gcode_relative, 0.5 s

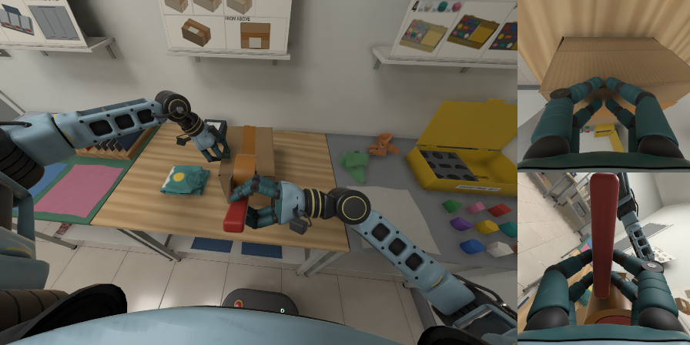R 300 68 320, -5 100 -2, 54 4 84, 15, tips 19 -16 130, 19 15 131, -19 13 130, -19 -18 131. L 539 177 203, 17 -38 -91, 98 14 13, 4, tips 18 10 131, 19 -10 131, -19 -10 132, -19 10 131. Base. Head 6 52. Camera 126 8 641, 62 6 -78, 10 -99 0

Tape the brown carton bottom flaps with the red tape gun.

T1 G91 G1 X5.9 Y-0.1 Z4.4 A0.0 B0.0 C0.0 S0.1
T1 M100 (middle) 1.0 0.7 1.0
T1 M100 (ring) 1.0 0.6 -1.0
T2 G91 G1 X0.0 Y0.0 Z0.0 A0.0 B0.0 C0.0 S4.0
T2 M100 (middle) 0.0 -0.5 -1.0
